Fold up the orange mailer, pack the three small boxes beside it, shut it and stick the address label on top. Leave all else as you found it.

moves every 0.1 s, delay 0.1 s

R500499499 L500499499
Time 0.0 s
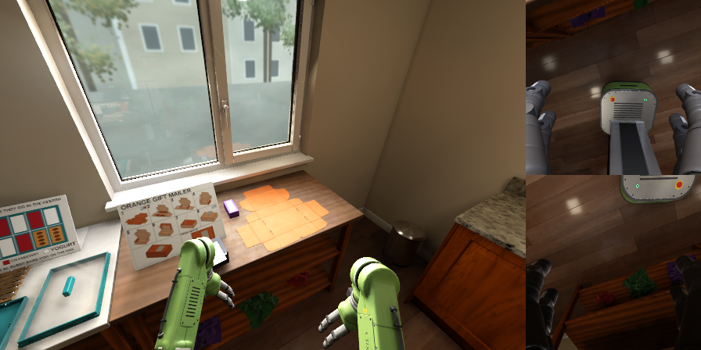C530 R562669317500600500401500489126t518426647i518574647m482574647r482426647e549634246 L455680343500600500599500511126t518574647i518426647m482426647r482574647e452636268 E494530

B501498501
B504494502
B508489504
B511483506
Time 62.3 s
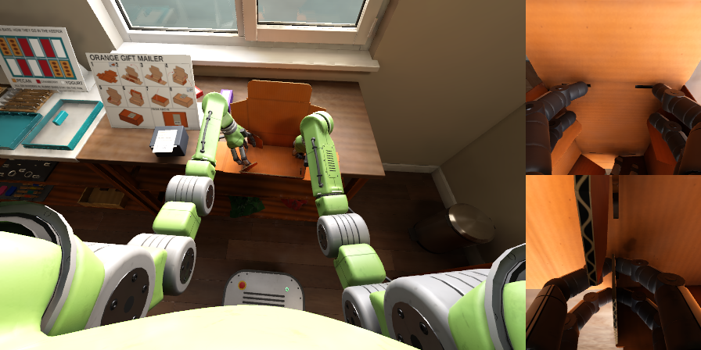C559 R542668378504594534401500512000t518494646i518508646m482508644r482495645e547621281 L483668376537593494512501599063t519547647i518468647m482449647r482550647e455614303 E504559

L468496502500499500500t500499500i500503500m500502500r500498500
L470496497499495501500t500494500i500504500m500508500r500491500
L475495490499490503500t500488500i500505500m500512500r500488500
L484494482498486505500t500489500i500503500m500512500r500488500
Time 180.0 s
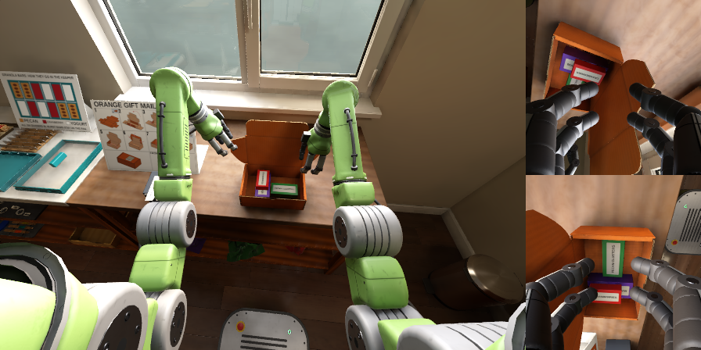C551 R542624367484598507499507400037t518474646i518526646m482526646r482474646e551590290 L470615378535591522469489594032t518524647i518476647m482476647r482524647e451598298 E505551

R531468515502497509500t500500501i500499500m500500501r500500501 L500500517500514502500
R524480527500497509500t500505499i500493498m500493498r500507498 L501503517500515502500
R516493538497497508500t500499501i500503501m500502501r500498501 L501504517500515503500
R509502539495498507500i500502501e509488527 L501504518500514503500e501484522
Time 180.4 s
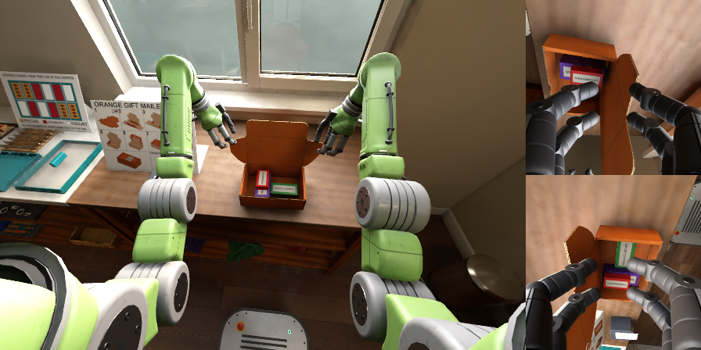C551 R552615379470595505503506400027t518478646i518521645m482521645r482479645e560578303 L470616387536593513491490599032t518524647i518476647m482476647r482524647e450592309 E505551

R505505533496499505500r500497501e510486539 L501504517500513502500
R502504519498499503500 L500501509500508501500
hold
hold
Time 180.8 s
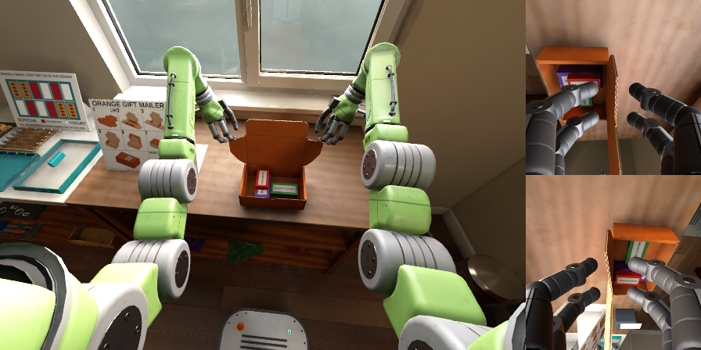C551 R553616387465594499504501400031t518476646i518524646m482523646r482477646e563573311 L471617390535593507504491600032t518524647i518476647m482476647r482524647e450587313 E505551

hold
hold
hold
R499502501 L501501500
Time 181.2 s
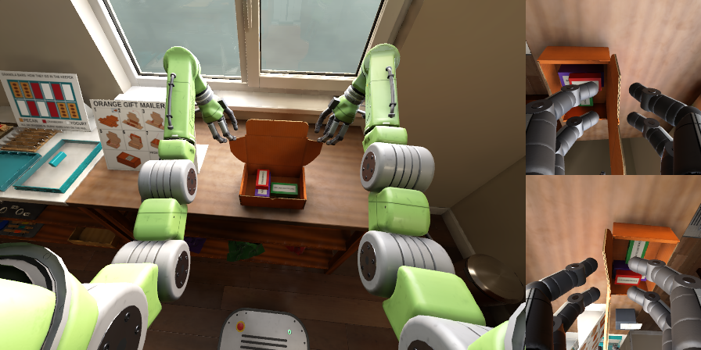C551 R553616388466594501504502400031t518476646i518524646m482523646r482476646e563574313 L471616391535593508504490599032t518524647i518476647m482476647r482524647e451587314 E505551

hold
R499500498
hold
hold
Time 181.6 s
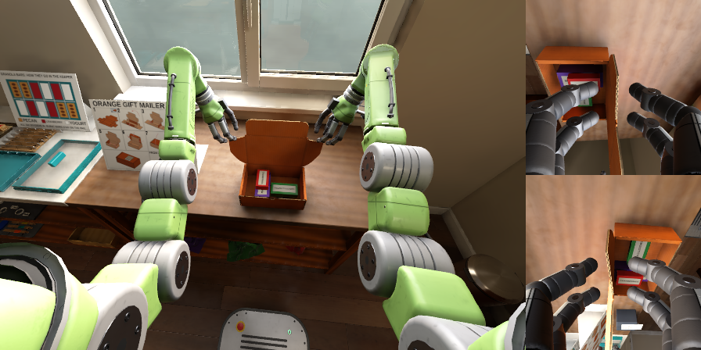C551 R553617388466594501504502400031t518476646i518524646m482523646r482476646e563574312 L471616391535593508504490599032t518524647i518476647m482476647r482524647e451587314 E505551

hold
R496509497499503500500 L504510501
R493519497498505500500 L508520503499500500500
R492524497498506500500 L510524504498500501500
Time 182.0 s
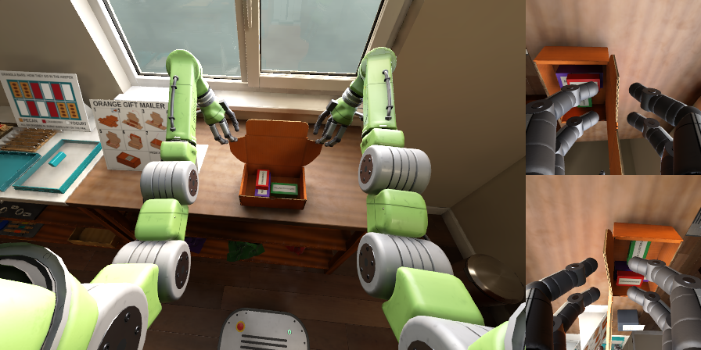C551 R551621388466594500500500400031t518476646i518524646m482523646r482476646e562577312 L472621392535593507504491600032t518524647i518476647m482476647r482524647e451590315 E505551

R492521497499506500500 L509521503
R495513497 L506513501500500500500
R499503497
hold
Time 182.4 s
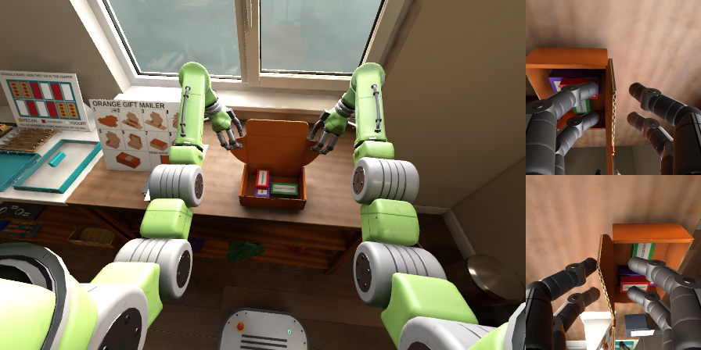C551 R549627387466594501495499400031t518476646i518524646m482523646r482476646e561582310 L475627393535594506504493600032t518524647i518476647m482476647r482524647e453593315 E505551

R500499497500501500500t500502500i500498500m500498500r500502500 Lt500497500i500503500m500503500r500497500
Rt500505500i500495500m500496500r500504500 Lt500494500i500505500m500505500r500495500
Rm500496500r500504500 Li500505500m500505500r500495500
Rt500505500i500495500m500496500r500504500 Lt500494500i500505500m500505500r500495500
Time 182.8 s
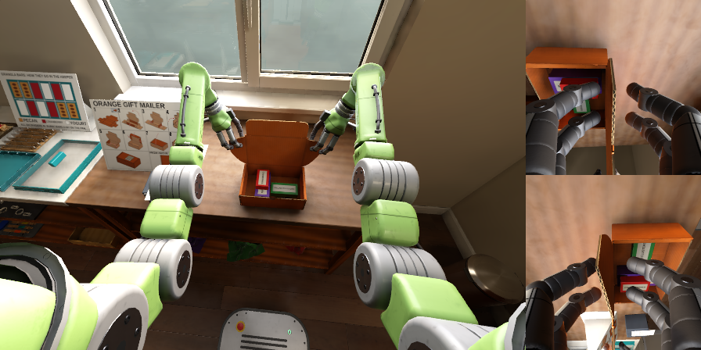C551 R549627387466594502494499400024t518480647i518520646m482520646r482479646e561582310 L475627393535594506504492600023t518519647i518480647m482480647r482520647e453593315 E505551

Rt500499500i500495500m500496500r500504500 Lt500494500i500505500m500505500r500495500
Ri500495500m500496500r500504500 Lt500495500i500505500m500505500r500495500
Ri500495500m500496500r500504500 Lt500494500i500505500m500505500r500495500
Ri500495500m500496500r500504500 Lt500495500i500505500m500506500r500495500
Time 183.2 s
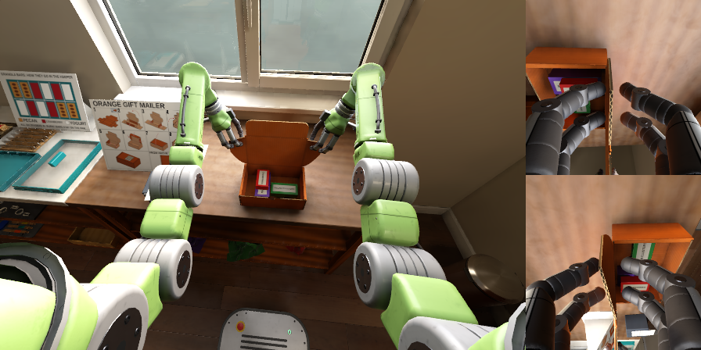C551 R549627387466594501494499400020t518479647i518515647m482516646r482484646e561582310 L475627393535594506504492600011t518512647i518485647m482485647r482515647e453593315 E505551

Ri500495500m500496500r500504500 Lt500495500i500505500m500506500r500495500
Ri500495500m500495500r500504500 Lt500495500i500505500m500506500r500495500
Ri500495500m500495500r500504500 Lt500495500i500505500m500506500r500494500
Ri500495500m500495500r500499500 Li500506500m500501500r500494500
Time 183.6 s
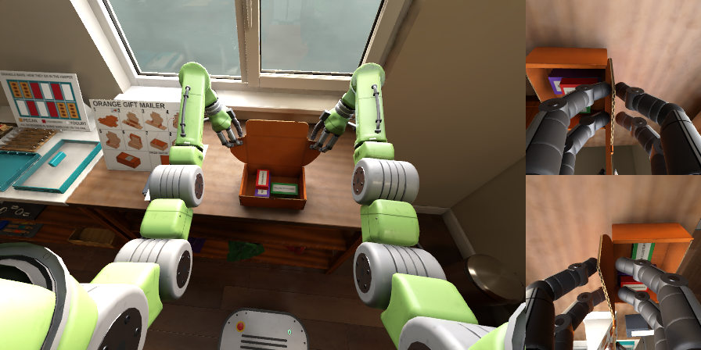C551 R549627387466594501494499400014t518479647i518509647m482511646r482487647e561582310 L475627393535594506504492600001t518507647i518490647m482490648r482509647e453593315 E505551

R500499498i500495500m500495500r500499500 Lt500495497i500507497m500508496r500494497
Rm500495500 Lt500485492i500521489m500523488r500481490
Rt500504499i500494498m500494498r500507498 Lt500476485i500533478m500534478r500470479
Rt500515495i500481489m500481490r500522490 Lt500473483i500535475m500537475r500467476
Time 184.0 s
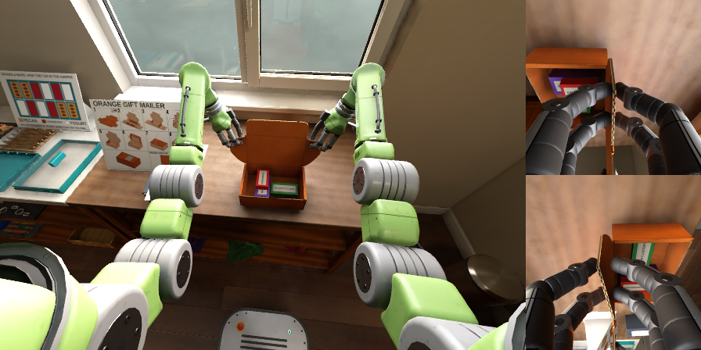C551 R549627387466594501494499400009t518479646i518504646m482505646r482487647e561582310 L475627393535594506504492600000t518505647i518492646m482492646r482506646e453593315 E505551

Rt500524489i500470479m500471480r500534480 Lt500474483i500535476m500535476r500467477
Rt500524488i500471478m500467476r500535477 Lr500468478
Rt500521489i500473480r500534478
hold
hold
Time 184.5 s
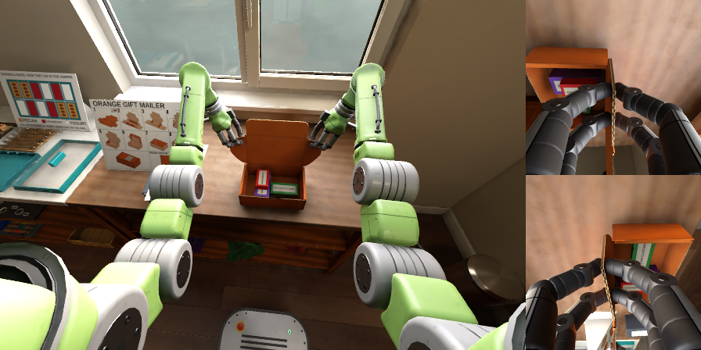C551 R549627387466594501494499400000t518486645i518498643m482504645r482491645e561582310 L475627393535594506504492600000t518505646i518493646m482493646r482505645e453593315 E505551

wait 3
R501497497 L499497497
R501496497
hold
L499498498
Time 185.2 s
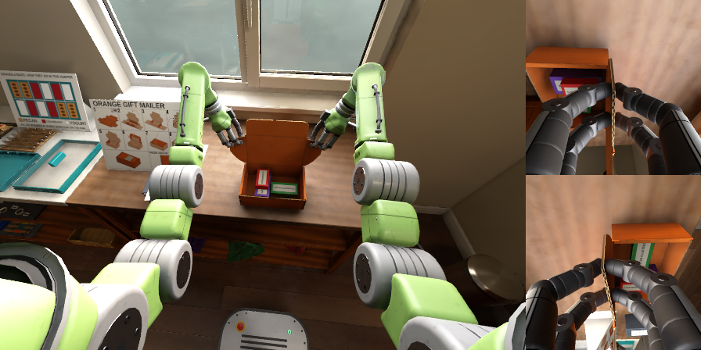C551 R549626387466594501494499400000t518486645i518498643m482504645r482491645e561582310 L475627393535594506504492600000t518505646i518493646m482493646r482505645e453593315 E505551

hold
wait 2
R500498494501507499500 L499499494500493500500
R500498490502515499500 L499499491500485500500
R499499488502518500500 L500499489501482499500
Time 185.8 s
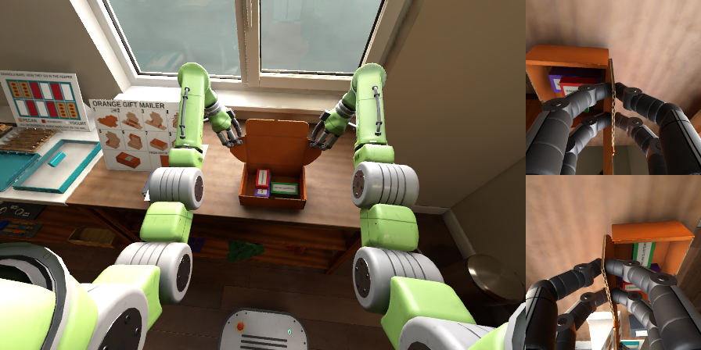C551 R549626385467594506484501401000t518486645i518498643m482504645r482491645e560585306 L475627391534594509494493600000t518505646i518493646m482493646r482505645e453595312 E505551

R499498488502519501500 L500498488501482499500
R498499489501518501500 L500499489500482499500
R498500491501518500500 L501501491499482499500
R497500492501519500500 L502501492499482499500
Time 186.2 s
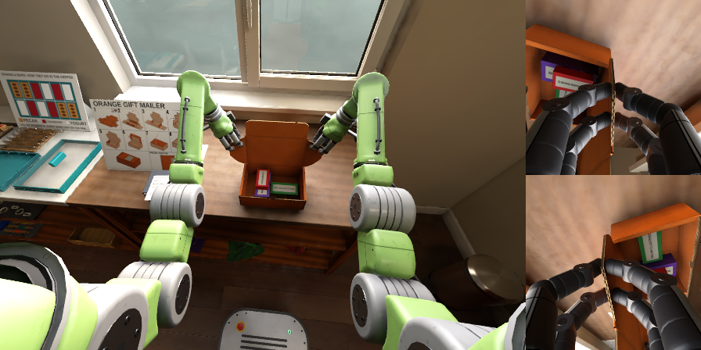C551 R548626382469594518458503409000t518486645i518498643m482504645r482491645e558592298 L475627388532593519468492594000t518505646i518493646m482493646r482505645e454600306 E505551

R497500492502519501500 L502501491500482498500
R496499491502518501500 L502500490501482498500
R496499490502518501500 L503500490500482498500
R496499491502518501500 L504499491500482497500
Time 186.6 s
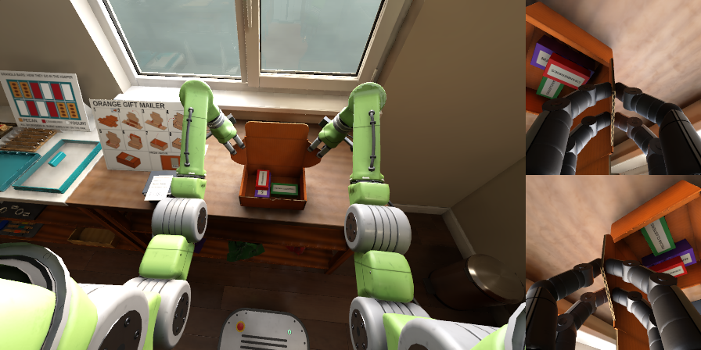C551 R547626379475593528435505425000t518485645i518498643m482504645r482491645e556598290 L476627385527592527443493582000t518505646i518493646m482493646r482505645e455605299 E505551

R496500492502518502500t500520490i500474481m500467476 L504500492501483497500
R495501493502518502500 L504501492502483497500
R494501493502518502500 L504502491502483496500
R494500492504518502500 L505502491503483496500
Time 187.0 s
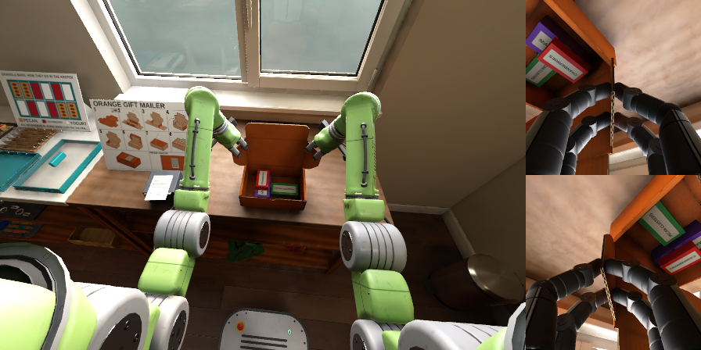C551 R545627377482591537417506445000t518485645i518498643m482504645r482491645e553602283 L478627382523590536424494565000t518505646i518493646m482493646r482505645e457609292 E505551

R494501491505518502500 L505502491504483496500
R494501491505517503500 L505501490504483497500
R493501492505517503500 L505501491504483497500i500535476r500469480
R493502492504518503500 L506502491505483496500
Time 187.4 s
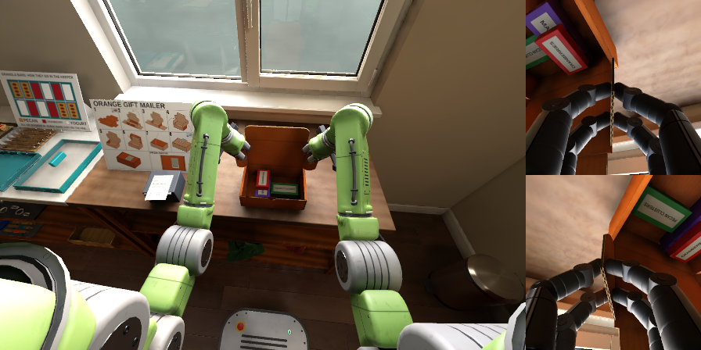C551 R543628374490588547405506469000t518485645i518498643m482504645r482491645e550607275 L480628379516587546410494543000t518505646i518493646m482493646r482505645e459614286 E505551

R493502492505518503500 L505503492505483496500
R493502492506517503500 L505503492505483496500
R493503492507516504500 L505504491506484495500
R494504492508516505500 L505504490508485494500
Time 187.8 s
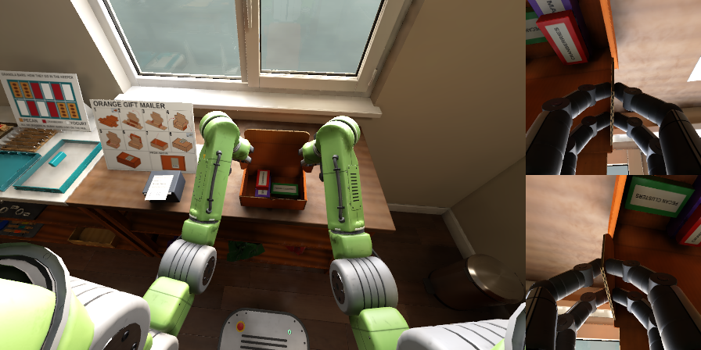C551 R540629371499583555400503494000t518485645i518498643m482504645r482491645e548612268 L482630376509583555402498519000t518505646i518493646m482493646r482505645e460619278 E505551

R494504491508516504500i500475482m500467475r500534478 L505505491508485494500
R493504492508516504500 L505505491508484494500
R493505492509515504500 L505506491508485495500
R495509489512510503500 L503510489512490496500
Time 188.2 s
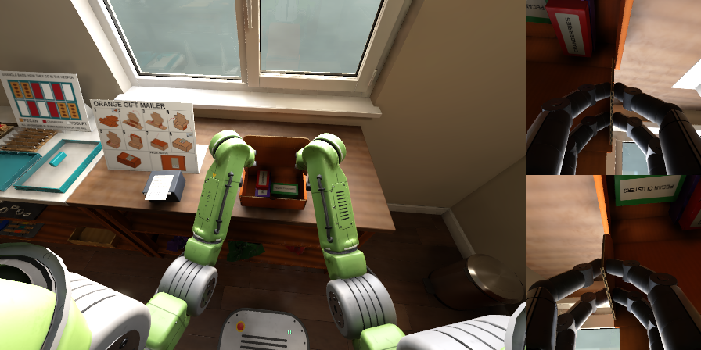C551 R538631369509576564402496518000t518486645i518498643m482504645r482491645e546617260 L484632373501576565400505496000t518505646i518492646m482493646r482505645e461624270 E505551

R497512486515505501500 L501514486516496497500
R498513484518502499500 L499515484518500498500
R499514484519500498500 L498516484518501499500
R499516485519498498500 L498518486519501500500
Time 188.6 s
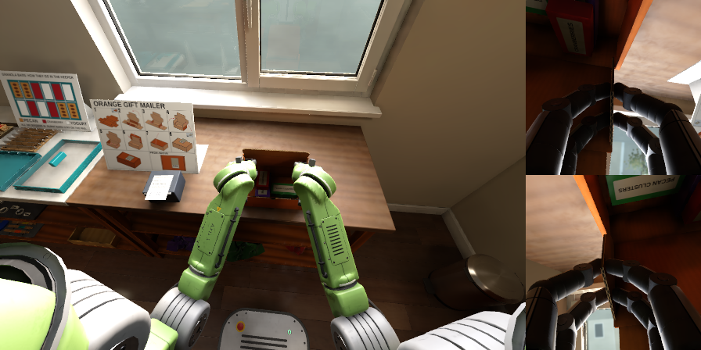C551 R537637363512559580402492521000t518486645i518498643m482504645r482491645e550626244 L484637368501558581401509495000t518505646i518492646m482492646r482505646e455633253 E505551

R500518487519498497500 L498519488519502500500
R501518489519498497500 L497520489519502501500
R501518490518498497500 L497520490519502502500
R501519491518498496500 L497521491519502502500
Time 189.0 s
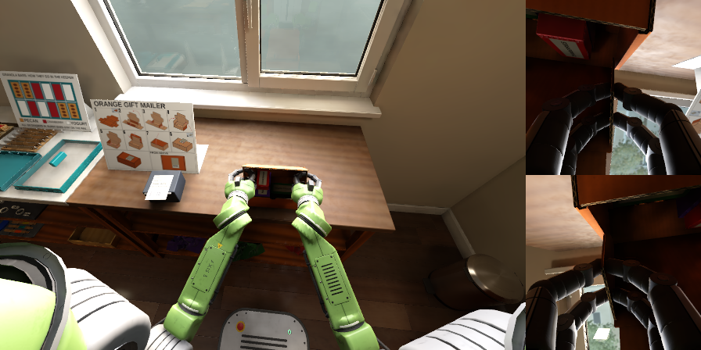C551 R537644359511536593402491515000t518486644i518498643m482504645r482491645e554632229 L483644364503535594400508500000t518505646i518492646m482492646r482505645e448638237 E505551

R501519492517497495500 L497520493517503502500
R500512495511498496500 L498513496511502501500
R500504498 L499506498
L499502499501500500500
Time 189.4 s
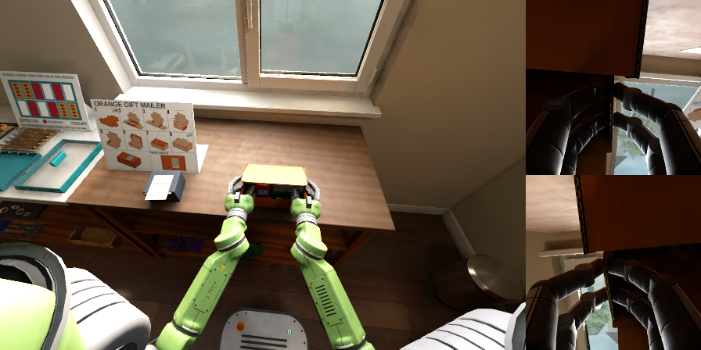C551 R537649357510520597401494511000t518487644i518499643m482503645r482491645e557636223 L483649362505519598400506504000t518505646i518492646m482492646r482505646e445640232 E505551

R500500500501500500500 L499501500
hold
Rt500518491i500473481r500535476
hold
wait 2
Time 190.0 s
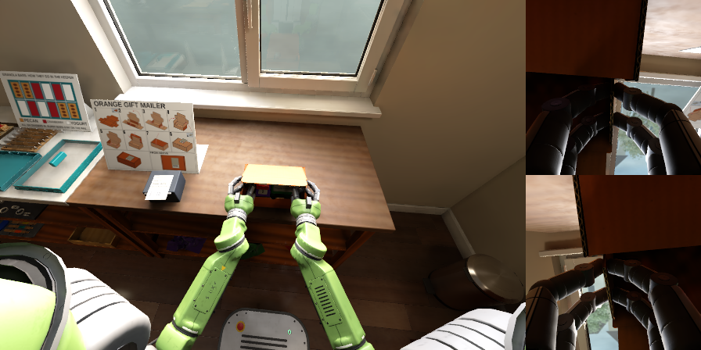C551 R537649357510520597401493512000t518487644i518499643m482503645r482491645e556636223 L482649362505519598400506504000t518505646i518492646m482492646r482505646e445640232 E505551

R500500500
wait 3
Rt500509496i500485492m500482489r500519490 Lt500487493i500520489m500520490r500484491
Rt500501500i500499500m500499500r500501500 Lt500499500i500501500m500501500r500499500
Rt500499500i500501500m500501500r500499500 Lt500501500i500499500m500499500r500501500
Rt500499500i500501500m500501500r500499500 Lt500501500i500499500m500499500r500501500
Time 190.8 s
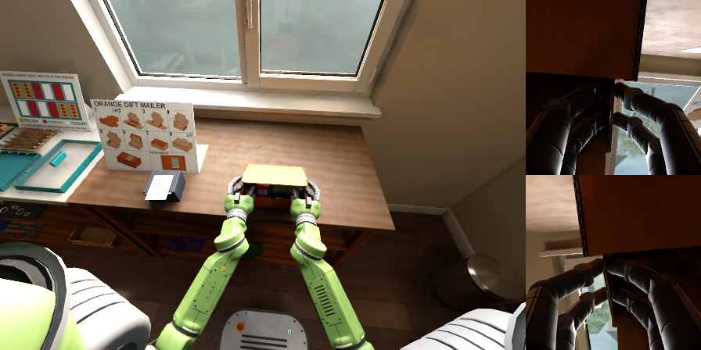C551 R537649357510520598401494512000t518485645i518501644m482505645r482489646e556637224 L482649362505519598400506504000t518507647i518491647m482490647r482506646e445640232 E505551

R500499500t500499499i500502499m500502499r500499499 Lt500501499i500498499m500499499r500502499
Rt500499499 Lt500502499m500499499r500502499
Lt500509499i500492500m500493499r500509500
Lt500510500i500493501m500493500r500509501
